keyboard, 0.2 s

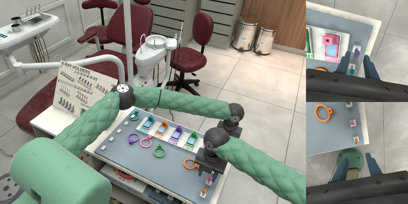R 223 856 574, 0 100 0, 89 0 -47, 44. L 371 965 832, 0 100 0, 87 0 -49, 34. Base. Camera 1055, 1 64 77, 100 -1 0

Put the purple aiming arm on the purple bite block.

L> f14 s1
